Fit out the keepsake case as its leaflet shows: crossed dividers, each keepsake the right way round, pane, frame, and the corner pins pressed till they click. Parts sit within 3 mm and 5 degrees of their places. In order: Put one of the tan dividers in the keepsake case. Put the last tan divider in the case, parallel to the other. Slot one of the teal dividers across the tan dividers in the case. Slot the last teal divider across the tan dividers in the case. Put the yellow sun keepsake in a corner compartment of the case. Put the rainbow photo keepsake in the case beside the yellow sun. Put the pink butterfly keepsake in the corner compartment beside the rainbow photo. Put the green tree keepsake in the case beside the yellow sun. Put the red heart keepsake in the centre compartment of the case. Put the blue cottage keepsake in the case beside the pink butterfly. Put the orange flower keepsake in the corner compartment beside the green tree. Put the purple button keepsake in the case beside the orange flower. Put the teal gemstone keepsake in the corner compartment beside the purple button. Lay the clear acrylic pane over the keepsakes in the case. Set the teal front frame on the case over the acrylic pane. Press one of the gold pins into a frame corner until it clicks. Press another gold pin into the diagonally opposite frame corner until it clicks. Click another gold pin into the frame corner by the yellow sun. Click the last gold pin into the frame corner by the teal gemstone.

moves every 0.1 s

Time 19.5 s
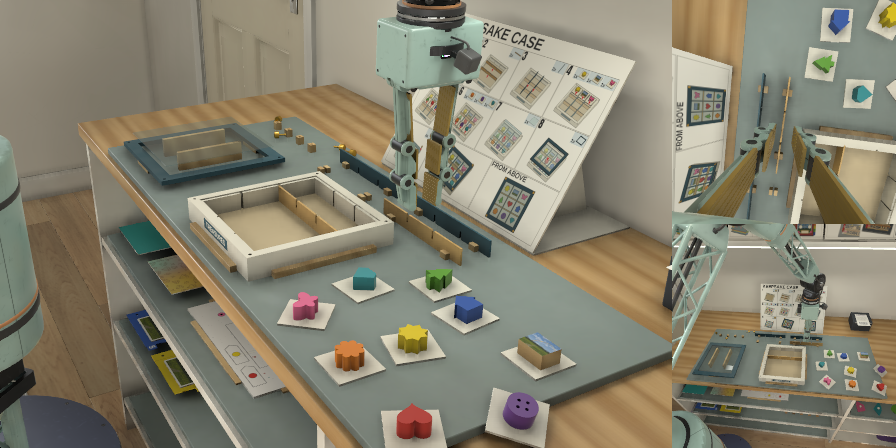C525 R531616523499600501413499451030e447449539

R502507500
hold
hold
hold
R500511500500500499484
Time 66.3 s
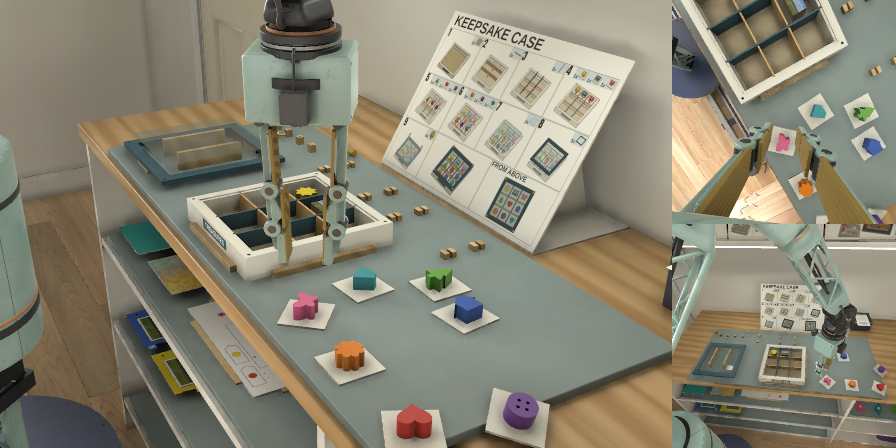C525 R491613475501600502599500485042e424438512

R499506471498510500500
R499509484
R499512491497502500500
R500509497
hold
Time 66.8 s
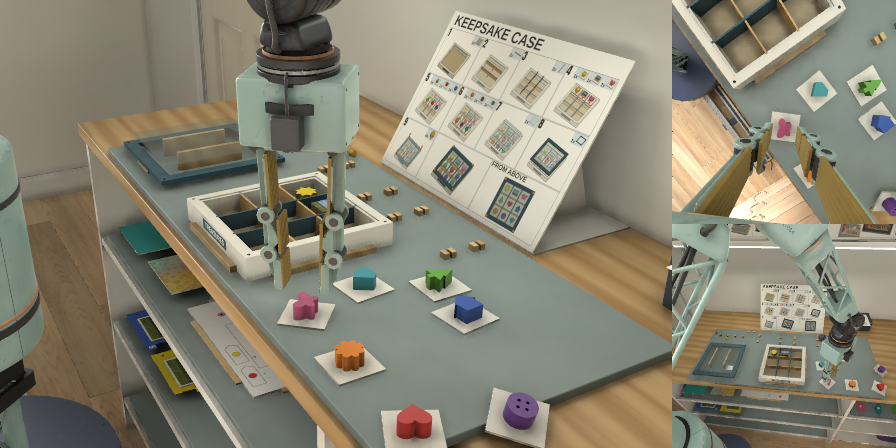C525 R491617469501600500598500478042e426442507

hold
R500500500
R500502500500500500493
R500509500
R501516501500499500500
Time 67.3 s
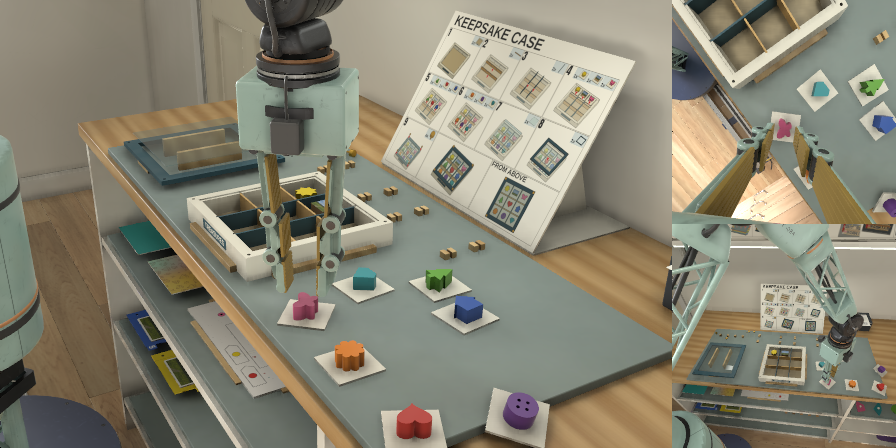C525 R491619469500600500598500478035e427442507

R501518501
R501514500
R500508500
R500503500500500500481
hold
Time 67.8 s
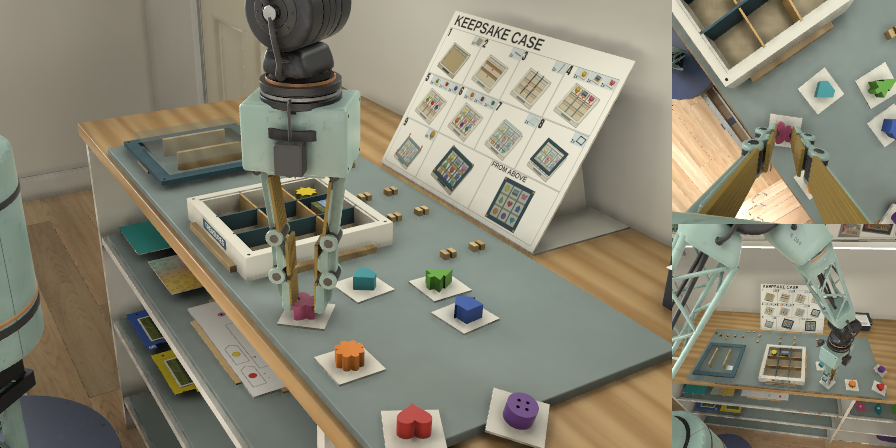C525 R491624469500600500598500479025e430446505

hold
hold
R500498500
R500486500
R500473501
R500466505
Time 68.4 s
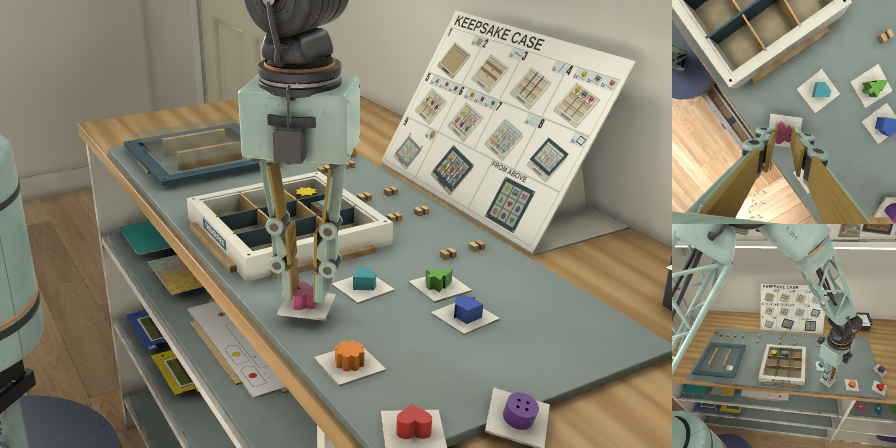C525 R491619469501600500598499479025e427442507

R502470510500503501500
R503481513500514501500
R504492515501527501500
R505499520501535500500
R507500526501536500500
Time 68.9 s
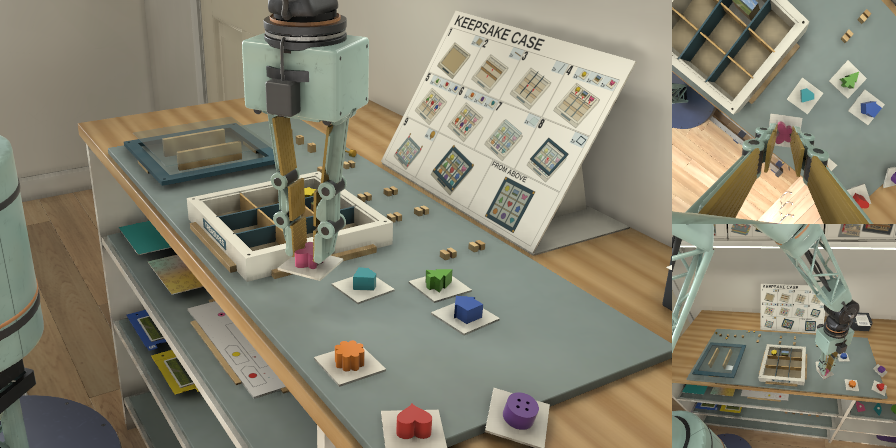C525 R493610476500600500585500447025e423437514

R507500529500536500500
R507500529501537500500
R507500529501537500500
R507500529501537500500
R507501529501537500500
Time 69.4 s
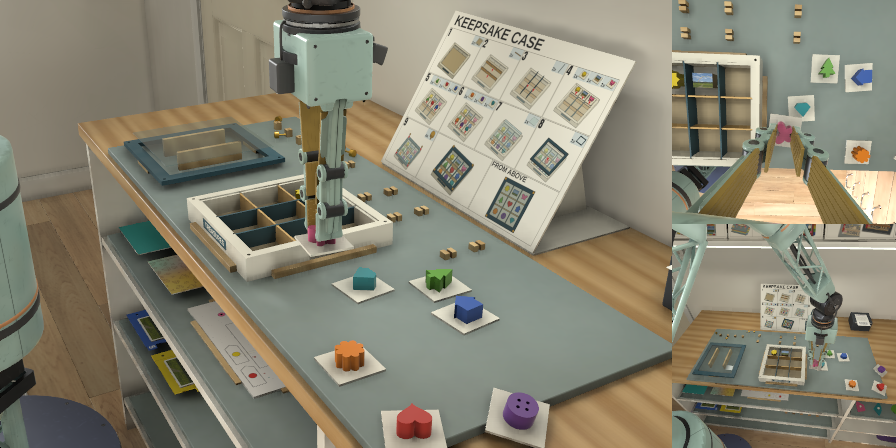C525 R497610492500600499533499406025e426436522

R507500529501537500500
R507500529502537499500
R507500529501537499500
R507501529501537500500
R507501529501537500500
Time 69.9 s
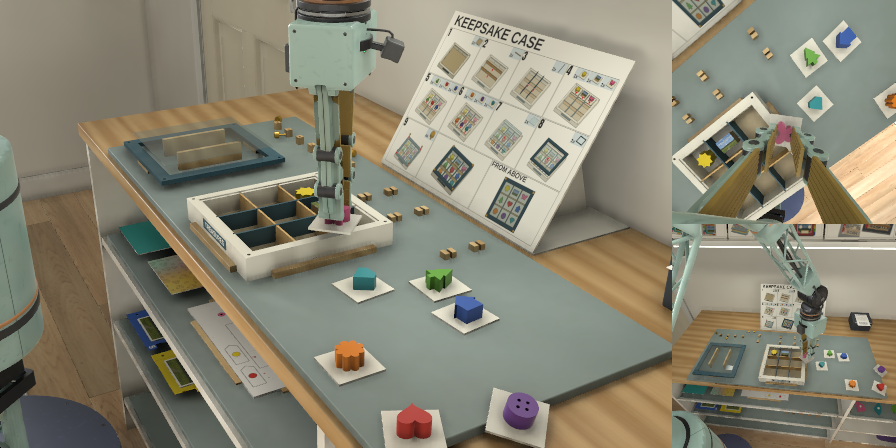C525 R500610507500600499465499406025e428436531

R507501528502536500500
R506500528502536499500
R506501525501534499500
R504501519501528499500
R503504512501519500500
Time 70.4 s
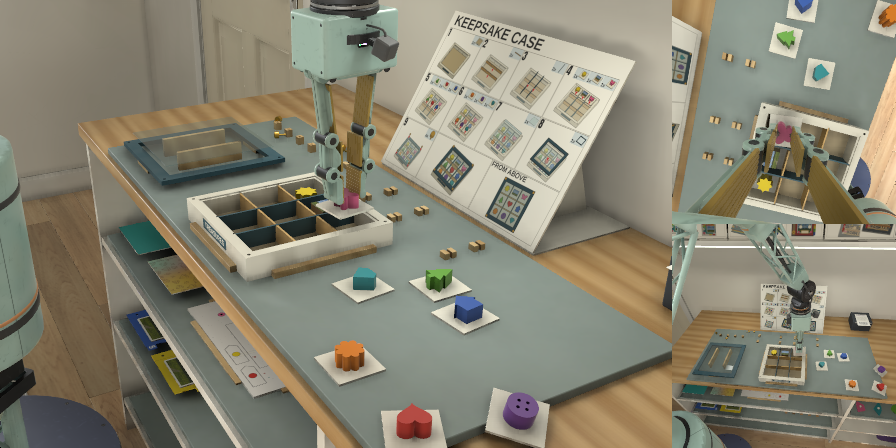C525 R504611520500600499417500444025e430435538

R502510507501509500500
R502512505
R500508503
hold
R500499500
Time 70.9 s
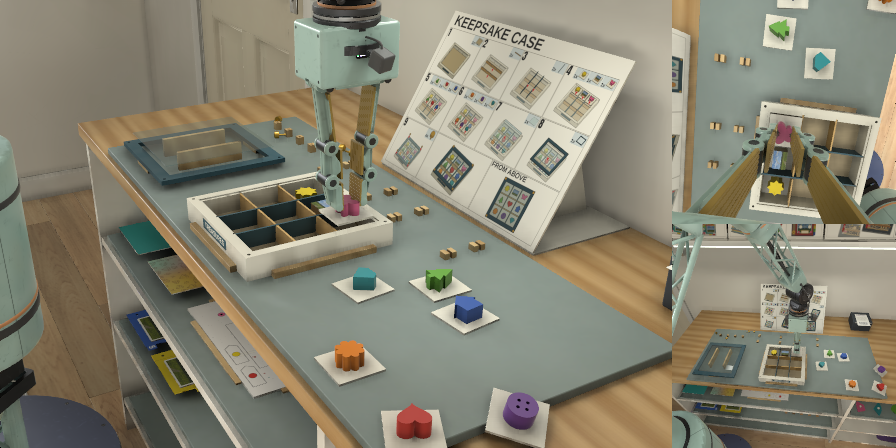C525 R504615523500600500413500451025e432437538

hold
hold
R500505500
R500510500
R500514500500499500500
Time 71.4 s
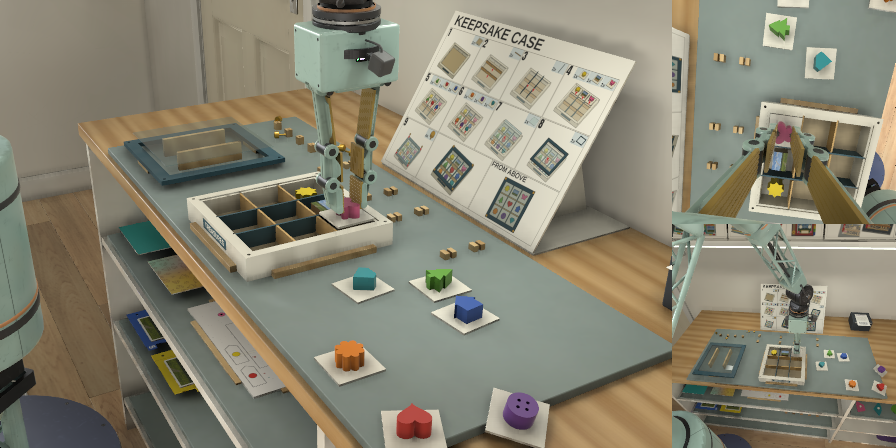C525 R504616523500600500413500451025e434438538

R500515500
R500515500
R500513500
R499507500
R500503500500500500510
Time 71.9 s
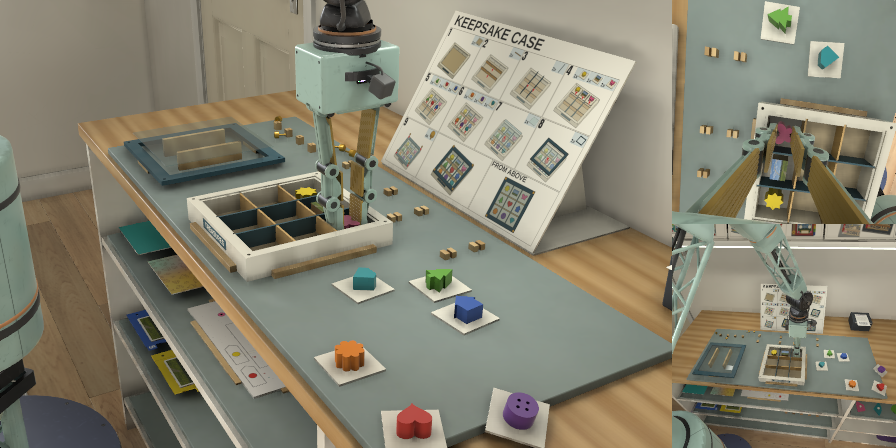C525 R504623523500600500413500450025e438442537

R500501500500500500506
hold
hold
R500499500
R500491500
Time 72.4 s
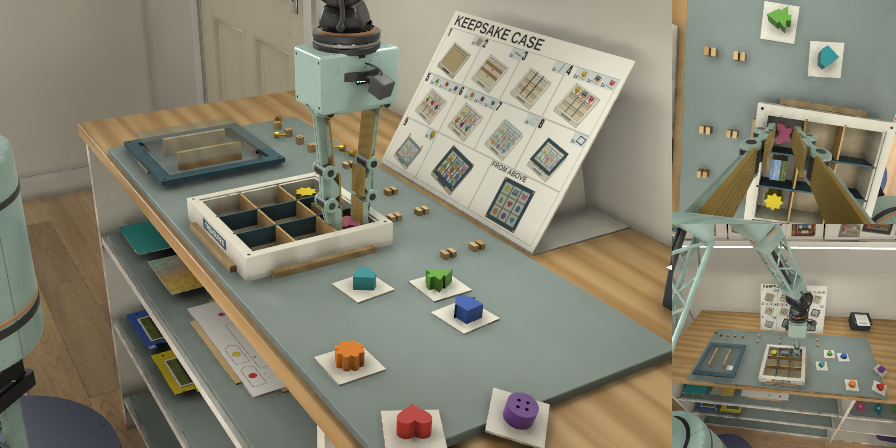C525 R504623523500600500413500450031e438442537

R500482500
R501475499
R503475497
R506481493500495500500
R509489489500487500516
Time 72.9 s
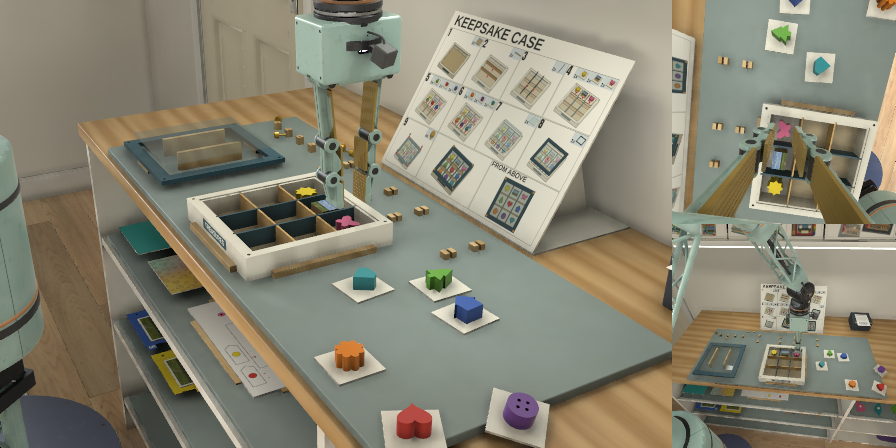C525 R505612521501600500415501448031e431437538

R514496482500477501500
R519500476500469501500
R522502471500465500500
R523502470500464500500
R524502469499463499500
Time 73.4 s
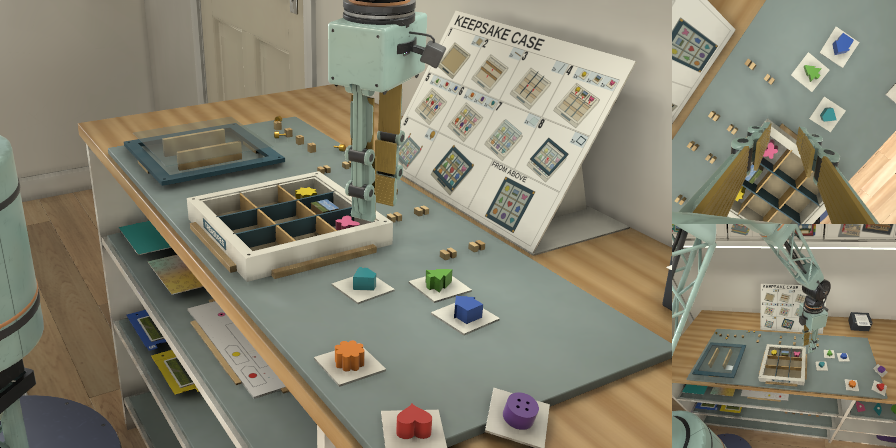C525 R515611509499600501454501411047e437442531

R524502470499463499500
R523502470499464499500
R523502469499464499500
R523502470499465498500
R521502473499467498500
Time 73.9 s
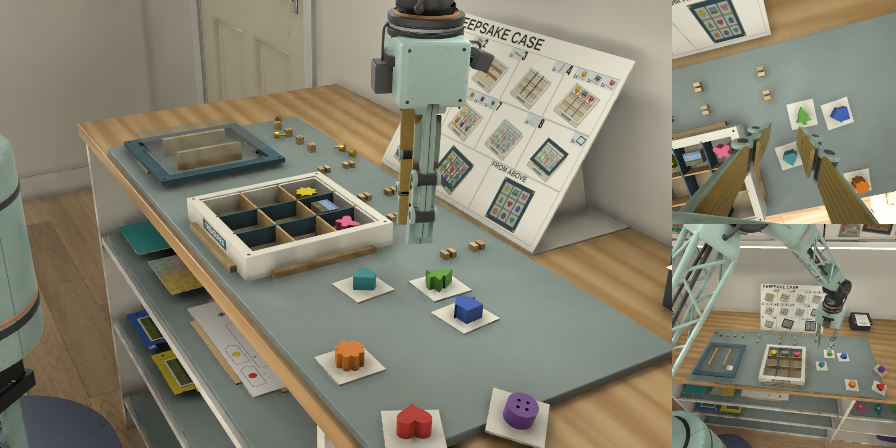C525 R527612493499600501520501402047e444450522

R516503479499473499500
R511505487499481499500
R507509492499490499500
R504512495
R502509497499500499500
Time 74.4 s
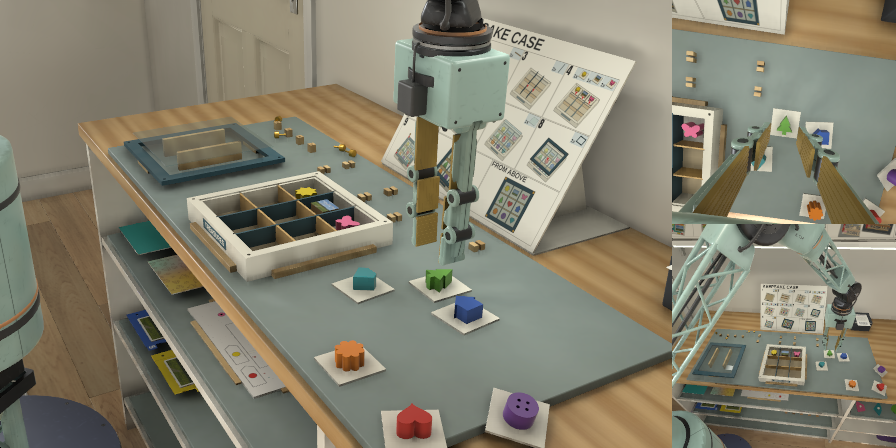C525 R533615486499600501548501413047e448456517

hold
hold
hold
R501509501500500499493
R501517502
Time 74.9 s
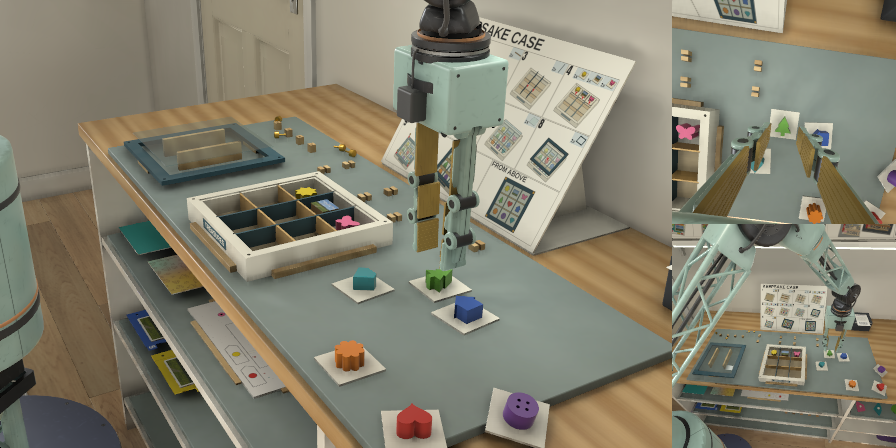C525 R533617486500600500548500412047e449457517

R501520502
R501514501
R500508500
hold
hold
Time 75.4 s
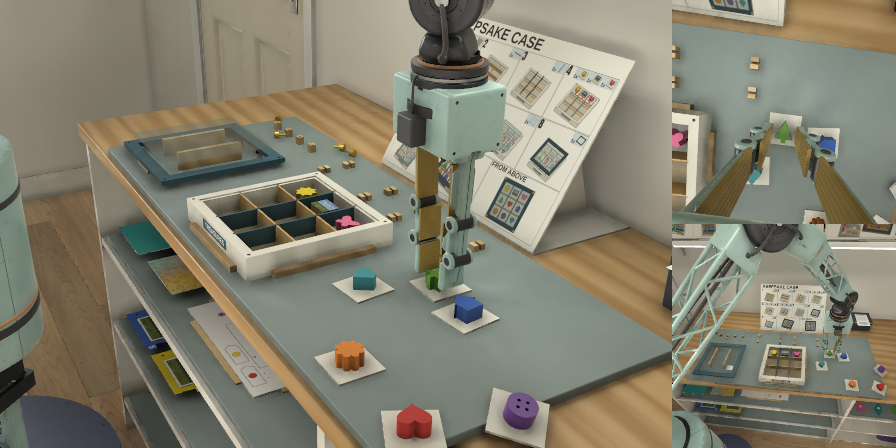C525 R534624486500600500548500412040e452460516

R500499500500500500481
hold
hold
hold
hold
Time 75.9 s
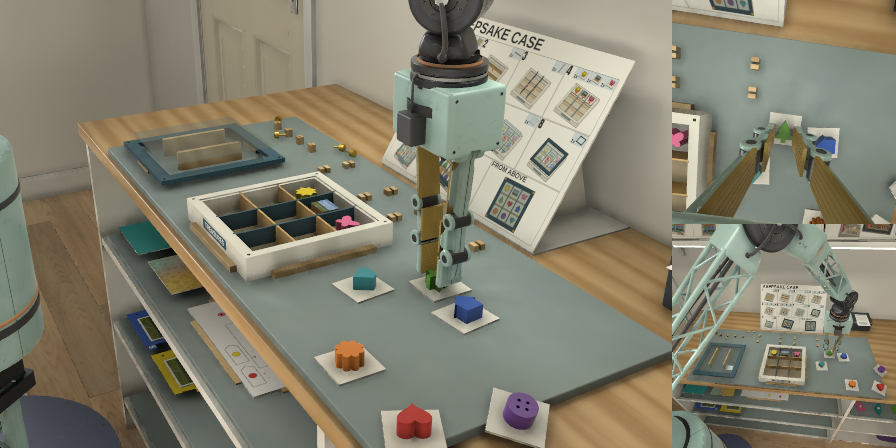C525 R534624486500600500548500412031e452460516

hold
R500498500
R500486500
R499472500
R495466504
R490470509
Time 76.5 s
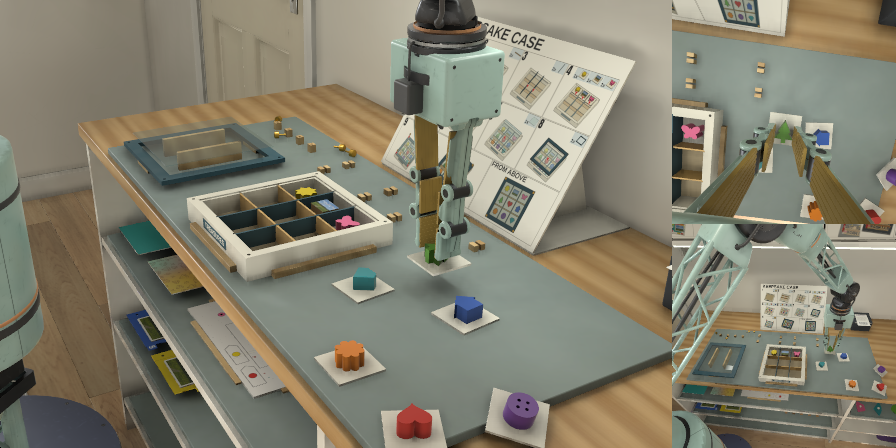C525 R532613487501600500548500412031e447454518

R480482520
R470491529
R463498536
R459499539
R458500539
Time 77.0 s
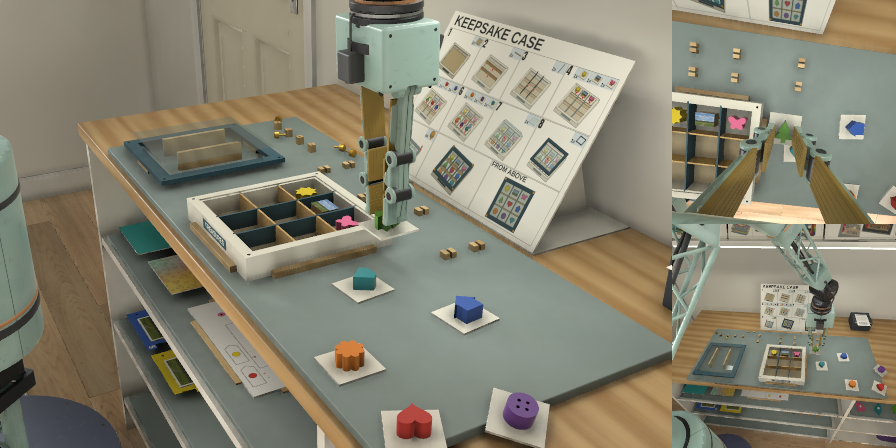C525 R515610504502600499548498412031e436442528

R458500540
R458500539
R458500539
R458500539
R459500540
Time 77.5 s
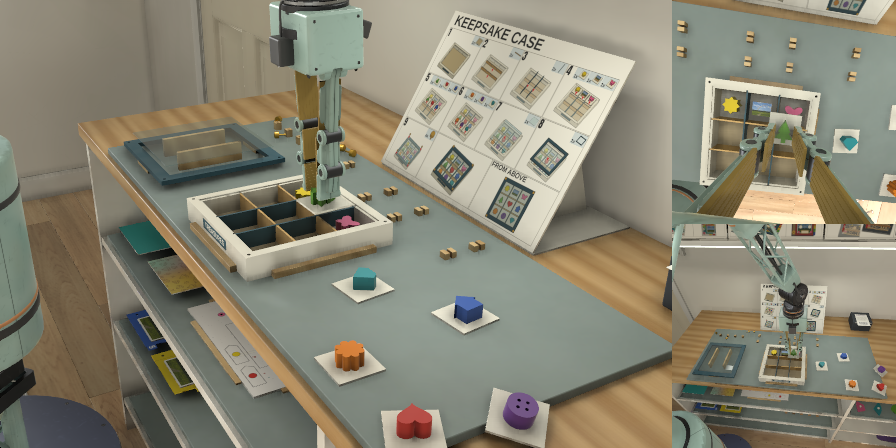C525 R493610524502600499548498412031e424431539

R459500540
R460501538
R465502533
R472504526
R483508516
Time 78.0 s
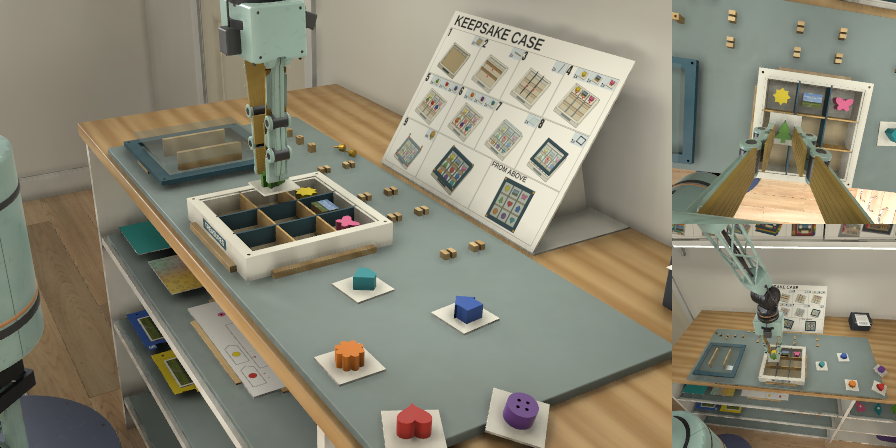C525 R475611542502600499548498412031e414425549

R491512508
R498510503
hold
R500500500
hold
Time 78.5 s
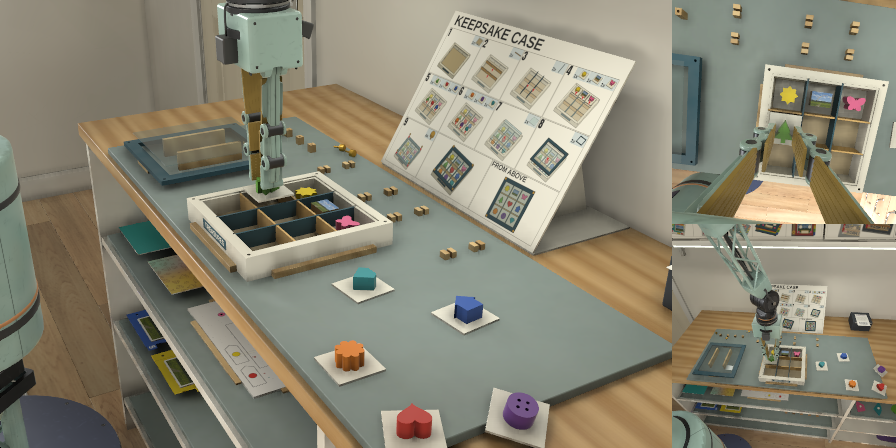C525 R473614543500600500548500412031e417426549

hold
R500504500
R500509501
R500514501
R500516500
